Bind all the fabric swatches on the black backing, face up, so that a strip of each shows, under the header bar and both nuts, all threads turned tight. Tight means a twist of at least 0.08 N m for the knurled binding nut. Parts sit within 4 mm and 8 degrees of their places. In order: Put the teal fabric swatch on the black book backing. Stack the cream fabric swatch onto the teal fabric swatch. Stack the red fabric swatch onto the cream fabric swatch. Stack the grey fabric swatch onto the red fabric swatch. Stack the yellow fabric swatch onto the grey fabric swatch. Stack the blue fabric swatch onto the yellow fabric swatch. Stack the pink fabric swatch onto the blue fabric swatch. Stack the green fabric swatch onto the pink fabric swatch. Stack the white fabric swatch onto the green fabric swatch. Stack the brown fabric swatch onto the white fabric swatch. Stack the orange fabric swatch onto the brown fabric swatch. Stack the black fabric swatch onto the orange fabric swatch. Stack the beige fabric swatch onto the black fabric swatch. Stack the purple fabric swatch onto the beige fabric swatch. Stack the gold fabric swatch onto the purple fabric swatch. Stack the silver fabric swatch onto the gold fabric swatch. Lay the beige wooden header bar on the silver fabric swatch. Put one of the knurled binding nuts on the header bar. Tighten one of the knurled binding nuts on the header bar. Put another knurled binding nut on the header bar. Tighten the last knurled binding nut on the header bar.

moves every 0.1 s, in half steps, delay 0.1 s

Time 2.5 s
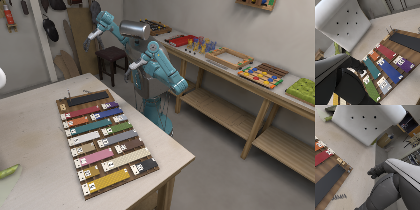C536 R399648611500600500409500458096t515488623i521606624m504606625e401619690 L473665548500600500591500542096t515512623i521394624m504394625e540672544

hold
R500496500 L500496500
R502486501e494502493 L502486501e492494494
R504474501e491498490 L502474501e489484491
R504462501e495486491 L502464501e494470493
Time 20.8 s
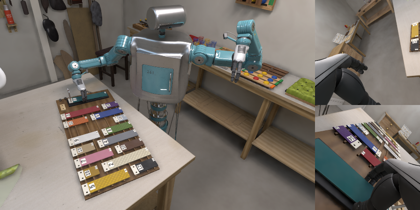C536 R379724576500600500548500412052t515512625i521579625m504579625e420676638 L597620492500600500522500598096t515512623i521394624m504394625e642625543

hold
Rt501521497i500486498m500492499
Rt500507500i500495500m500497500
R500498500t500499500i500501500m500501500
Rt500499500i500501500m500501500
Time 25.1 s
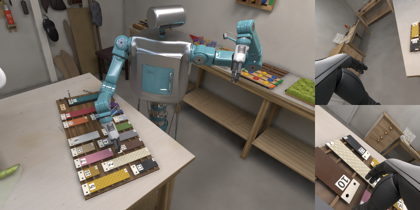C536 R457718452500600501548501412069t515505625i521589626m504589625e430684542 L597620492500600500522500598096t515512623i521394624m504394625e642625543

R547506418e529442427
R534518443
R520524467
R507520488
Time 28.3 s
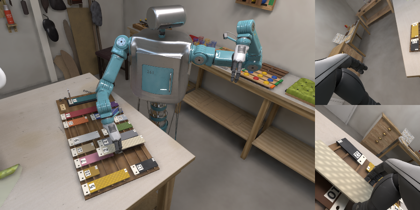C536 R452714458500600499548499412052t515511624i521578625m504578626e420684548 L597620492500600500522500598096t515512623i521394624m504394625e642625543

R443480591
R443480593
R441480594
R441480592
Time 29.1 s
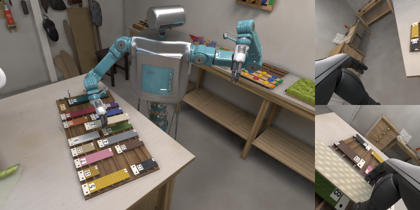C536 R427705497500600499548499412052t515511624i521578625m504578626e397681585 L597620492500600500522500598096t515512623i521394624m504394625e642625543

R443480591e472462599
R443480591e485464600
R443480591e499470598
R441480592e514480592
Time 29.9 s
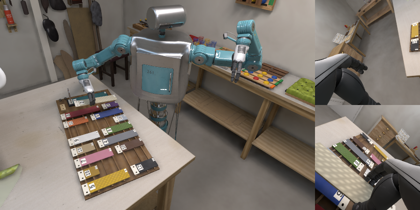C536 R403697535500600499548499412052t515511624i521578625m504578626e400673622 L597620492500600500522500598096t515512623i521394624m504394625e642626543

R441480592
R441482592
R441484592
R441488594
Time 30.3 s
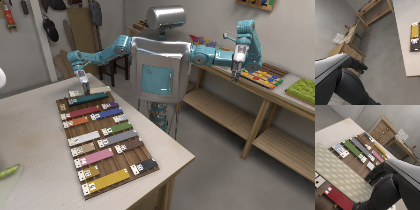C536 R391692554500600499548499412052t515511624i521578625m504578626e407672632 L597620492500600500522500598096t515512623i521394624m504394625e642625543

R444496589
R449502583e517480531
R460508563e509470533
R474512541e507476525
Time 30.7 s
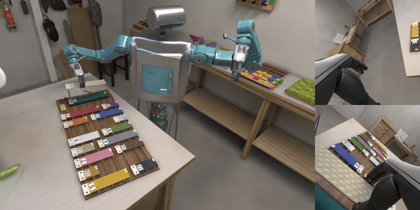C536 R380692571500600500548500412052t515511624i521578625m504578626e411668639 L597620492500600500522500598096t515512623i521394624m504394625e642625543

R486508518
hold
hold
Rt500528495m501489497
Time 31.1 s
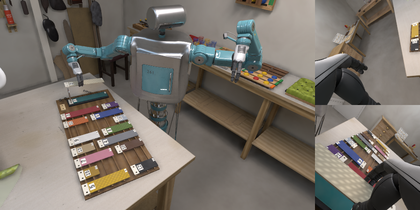C536 R377693575500600500548500412052t515511624i521578625m504578626e411667640 L597620492500600500522500598096t515512623i521394624m504394625e642625543

R500504500
R502516499500498500500
R504530499
R504536499500498500500
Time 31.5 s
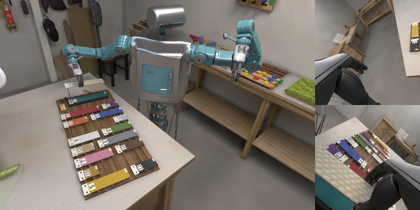C536 R377696575500600500549500413052t514511624i521577625m504578626e412668640 L597620492500600500522500598096t515512623i521394624m504394625e642625543

R502538499
R500530500
R500520500
R500510500
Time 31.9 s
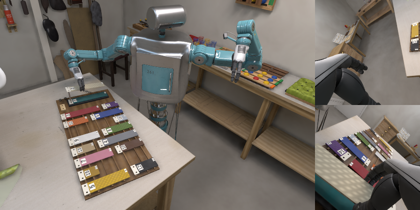C536 R378703575500600500549500413052t514511624i521577625m504578625e414670640 L597620492500600500522500598096t515512623i521394624m504394625e642625543

hold
hold
hold
R500516500
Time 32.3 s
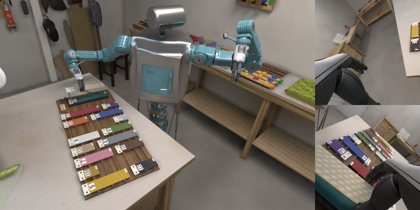C536 R378703575500600500549500413052t514511624i521577625m504578625e414670640 L597620492500600500522500598096t515512623i521394624m504394625e642625543

R500534500t502528495
R500550500
R500560500
R500564500
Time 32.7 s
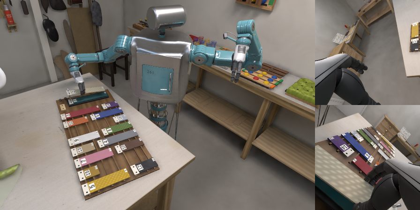C536 R378713575500600500549500413052t514511624i521577625m504578625e416673639 L597620492500600500522500598096t515512623i521394624m504394625e642625543

R500562500
R500548500
R500532500
R500516500
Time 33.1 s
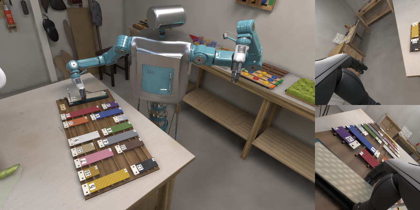C536 R377723575500600500549500413052t515510624i521577625m504578625e418676637 L597620492500600500522500598096t515512623i521394624m504394625e642625543

hold
Rt503528495
hold
Rt502521497i499487498m500491498
Rt500507500i500496500m500497500
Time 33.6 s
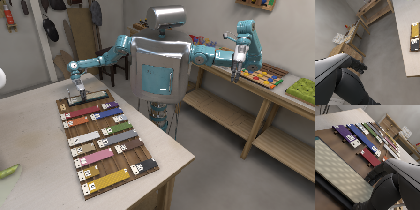C536 R378724575500600500549500413052t515510624i521577625m504578625e418676637 L597620492500600500522500598096t515512623i521394624m504394625e642625543

R500502500t499500500i500501500m500501500
Rt499499500i500501500m500501500
Rt500499500i500502500m500502500
Rt500498500i500502500m500502500
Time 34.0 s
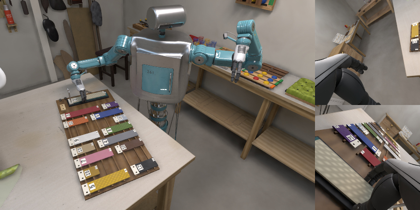C536 R378724575500600500549500413056t515508624i521580626m504579626e418676637 L597620492500600500522500598096t515512623i521394624m504394625e642625543

R500502500t500495500i500507500m500508500
Rt500494500i500509500m500512500
Rt500497500m500512500
Rt500501500m500510500
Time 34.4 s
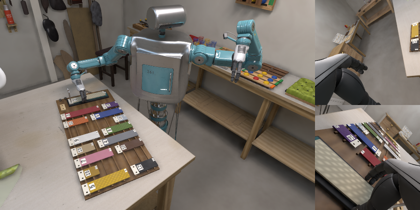C536 R378724575500600500549500413071t515503625i521588626m504590626e418676637 L597620492500600500522500598096t515512623i521394624m504394625e642625543

Rm500501500
Rm500497500
hold
R500498500
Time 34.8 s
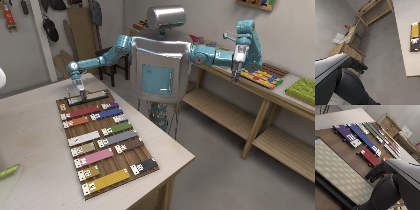C536 R378724575500600500549500413070t515505625i521589626m504590625e418676637 L597620492500600500522500598096t515512623i521394624m504394625e642625543

R500494500m500499500
R500480500
R499466496
R498464471
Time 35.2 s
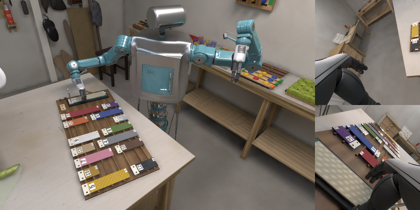C536 R377720574500600500549500413069t515505625i521589626m504589625e417675638 L597620492500600500522500598096t515512623i521394624m504394625e642625543

R498472440
R496486414
R497500401500502500500
R496504399
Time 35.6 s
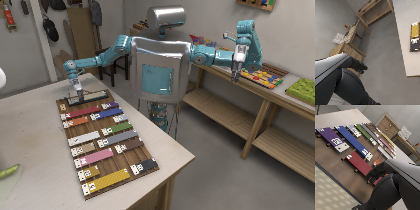C536 R377717558500600500549500413069t515505625i521589626m504589625e409676630 L597620492500600500522500598096t515512623i521394624m504394625e642625543

R496504399
R498508405
R497514416
R498520440
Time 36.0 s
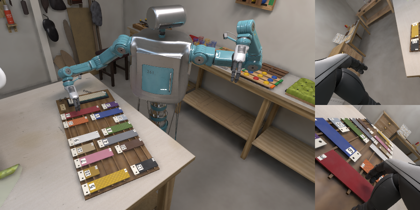C536 R377719538500600501549500413069t515505625i521589626m504589625e400677616 L597620492500600500522500598096t515512623i521394624m504394625e642625543

R499522467498502501500
R501516487
hold
hold
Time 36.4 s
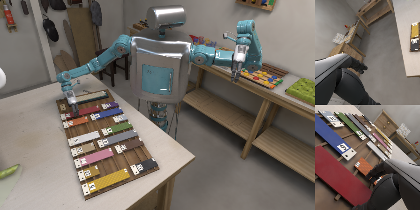C536 R377722534500600500548500412069t515505625i521589626m504589625e400678613 L597620492500600500522500598096t515512623i521394624m504394625e642625543

hold
R501510502t500504500i500496500m500495500
R501520502
R501522502t500504500i500496500m500495500
R500518500t500504500i500496500m500495500
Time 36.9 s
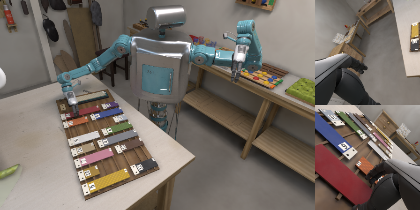C536 R377725534500600500548500412062t515508625i521586626m504585626e401679613 L597620492500600500522500598096t515512623i521394624m504394625e642625543

R500512500t500504500i500495500m500495500
Rt500504500m500495500
Rt500499500i500495500m500500499
R500500500t501500500i500499500m500499500
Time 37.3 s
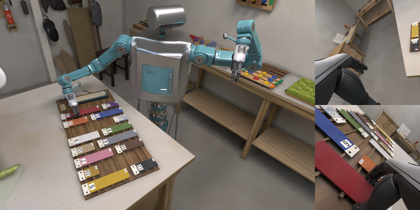C536 R377727534500600500548500412056t515509625i521580626m504581625e401679613 L597620492500600500522500598096t515512623i521394624m504394625e642625543

Rt501511499i500495499m500496499
Rt501522497i500489498m500493499
Rt501528495i500484497m500491498
hold
Rt502527495i500482497m500488498
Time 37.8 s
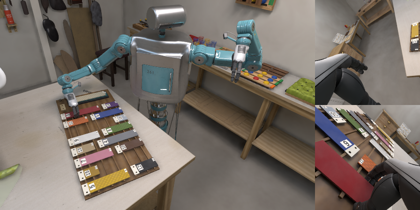C536 R377727534500600500548500412052t515513624i521580625m504580625e401679613 L597620492500600500522500598096t515512623i521394624m504394625e642625543

hold
R500498500
R500494500
R500480500
R499462502
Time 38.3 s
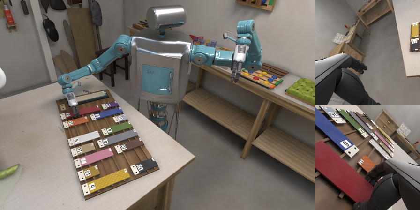C536 R377725534500600500548500412052t515512624i522579625m504579625e401679613 L597620492500600500522500598096t515512623i521394624m504394625e642625543

R499440517
R500426531
R500418546
R499418556
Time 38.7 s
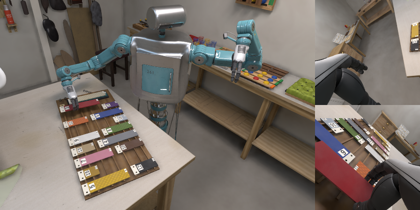C536 R377710540499600499548500412052t515512624i522579625m504579625e399674619 L597620492500600500522500598096t515512623i521394624m504394625e642625543

R499420563
R500424566
R499436577
R500452587
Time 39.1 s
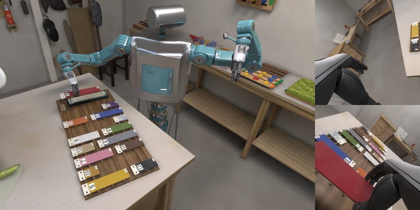C536 R376694554499600499548500412052t515512624i522579625m504579625e402671627 L597620492500600500522500598096t515512623i521394624m504394625e642625543

R499476592501498498500e529482552
R499496585e534482553
R498508567
R499510542
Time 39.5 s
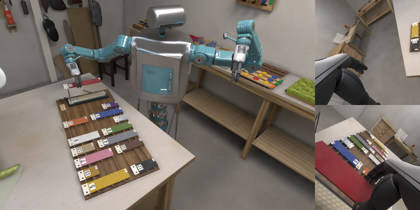C536 R376692572500600499548499412052t515512624i522579625m504579625e409669636 L597620492500600500522500598096t515512623i521394624m504394625e642625543

R499508519
R500504506
hold
hold
R500514500
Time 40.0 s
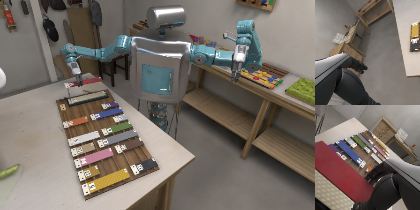C536 R376693574500600500548500413052t515512624i522579625m504579625e410669637 L597620492500600500522500598096t515512623i521394624m504394625e642625543

R500528500
R499534498
R499532498
R500526500
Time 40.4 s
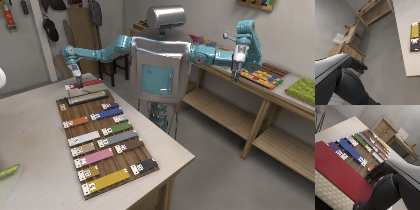C536 R376698574500600500549500413052t515512624i522579625m504579625e412671637 L597620492500600500522500598096t515512623i521394624m504394625e642625543

R500518500
R500510500
hold
hold
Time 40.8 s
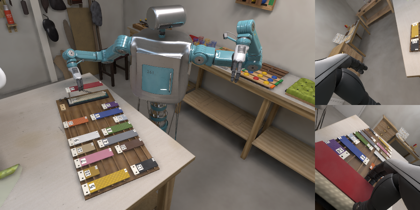C536 R376702574500600500548500413052t515512624i522579625m504579625e413672637 L597620492500600500522500598096t515512623i521394624m504394625e642625543

hold
R500514500
R500532500
R500550500
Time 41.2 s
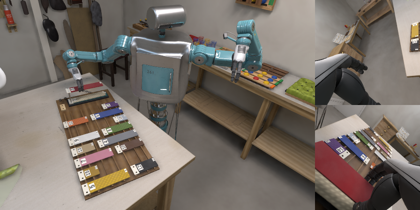C536 R376705574500600500549500413052t515512624i522579625m504579625e414673637 L597620492500600500522500598096t515512623i521394624m504394625e642625543

R500562500
R500566500
R502562499
R502548501
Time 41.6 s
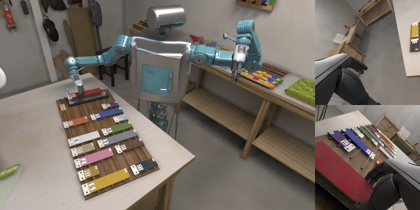C536 R376720574501600500549500413052t515512624i522579625m504579625e416676636 L597620492500600500522500598096t515512623i521394624m504394625e642625543

R501532502
R500516500
hold
hold
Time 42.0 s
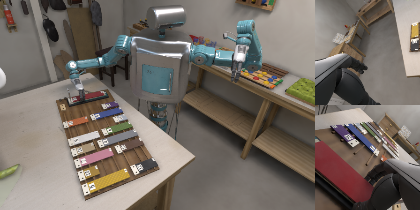C536 R376723574500600500549500413052t515512624i522579625m504579625e417678635 L597620492500600500522500598096t515512623i521394624m504394625e642625543

hold
Rt501514499i499491499m500494499
R500500500t500499500i500499500m500499500
Ri500501500m500501500
Rt500499500i500502500m500502500
Rt500499500i500503500m500503500
Rt500498500i500503500m500503500
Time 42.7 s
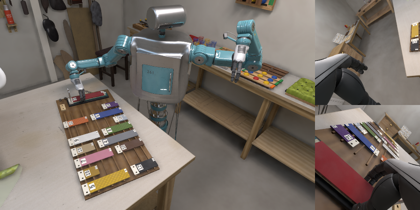C536 R376723574500600500548500413057t515509624i521581625m504581625e417678635 L597620492500600500522500598096t515512623i521394624m504394625e642625543

Rt500494500i500507500m500507500
Rt500496500
hold
hold
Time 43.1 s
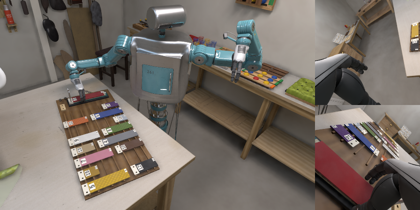C536 R376723574500600500548500413068t515505624i521588625m504588625e417678635 L597620492500600500522500598096t515512623i521394624m504394625e642625543

Rm500501500
R500502500
R500500500
R500498500
R501488498
R505472495
R518468474
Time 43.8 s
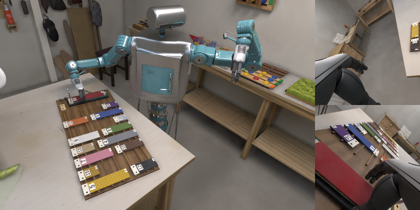C536 R376721574500600500548500412069t515504624i521588625m504589625e417677635 L597620492500600500522500598096t515512623i521394624m504394625e642625543

R538478443
R554490420
R563496414
R564498411
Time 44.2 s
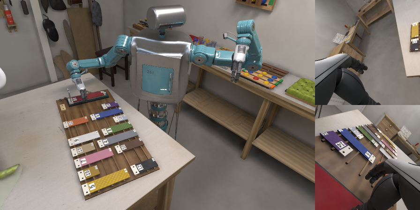C536 R385717562500600500548500413069t515504624i521588625m504589625e417680632 L597620492500600500522500598096t515512623i521394624m504394625e642625543

R564500409
R564500409
R564500409
R564502409
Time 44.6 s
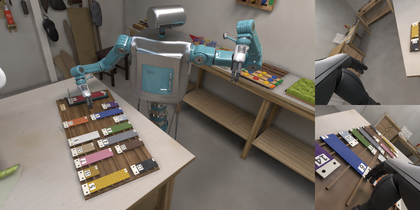C536 R399717543500600501548500413069t515504624i521588625m504589625e413684623 L597620492500600500522500598096t515512623i521394624m504394625e642625543

R562502410e492528434
R564500411e496530426
R564500411e499528421
R564502411
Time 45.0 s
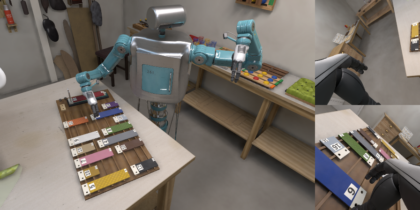C536 R413717524500600500548500413069t515504624i521588625m504589625e412690607 L597620492500600500522500598096t515512623i521394624m504394625e642625543

R564502409
R564500409
R562500412
R564502411e533518410
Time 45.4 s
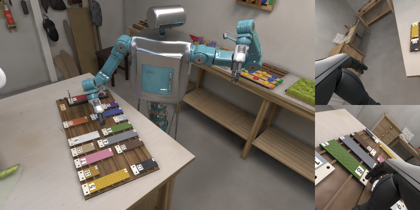C536 R428718502500600501548500413069t515504624i521588625m504589625e414694588 L597620492500600500522500598096t515512623i521394624m504394625e642625543

R564502409e540514408
R562502412
R560506417
R548512434
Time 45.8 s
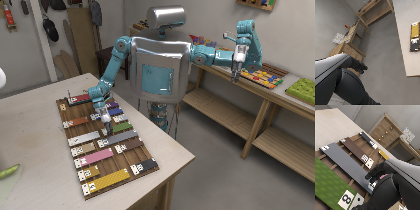C536 R440718486500600501548500413069t515504624i521588625m504589625e423695570 L597620492500600500522500598096t515512623i521394624m504394625e642625543

R528522461498502501500
R512522482
R505512495500500500500
hold
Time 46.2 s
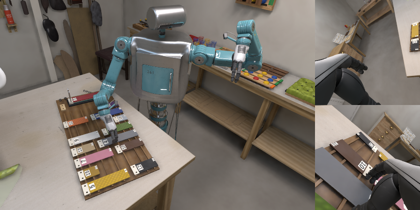C536 R446722478500600500548500412069t515504624i521588625m504589625e426695565 L597620492500600500522500598096t515512623i521394624m504394625e642625543

hold
hold
R498508501t500505500i500494500m500495500
R498518501
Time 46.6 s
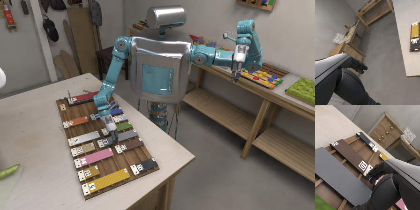C536 R446723478500600500548500412064t515507624i521585625m504586625e426696565 L597620492500600500522500598096t515512623i521394624m504394625e642625543

R500522500t500505500i500494500m500495500
R501520502t500504500i500495500m500495500
Rt500504500i500495500m500495500
R500504500t500504500i499500500m500495500
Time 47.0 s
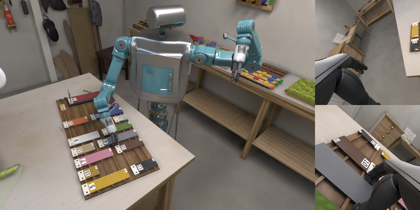C536 R446726478500600500548500412055t515510624i521580625m504580626e426696567 L597620492500600500522500598096t515512623i521394624m504394625e642625543

Rt500499500i500501500m500498500
Rt500509499i500494499m500497499
Rt501520498i500487499m500494499
Rt502528496i499482498m500491498
hold
Rt502528495i500481497m500489498
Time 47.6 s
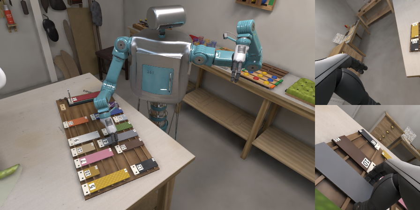C536 R446726478500600500548500412052t515512625i521579626m504580625e426696567 L597620492500600500522500598096t515512623i521394624m504394625e642625543

hold
hold
R500500500
R500494500
R499476502
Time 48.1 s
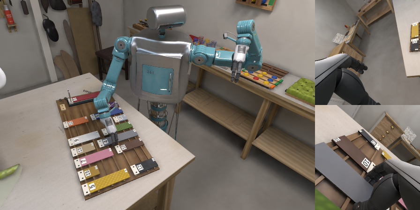C536 R446726478500600500548500412052t515512625i522579626m504579625e426696566 L597620492500600500522500598096t515512623i521394624m504394625e642625543

R494458508
R476452532
R456452558
R443458577
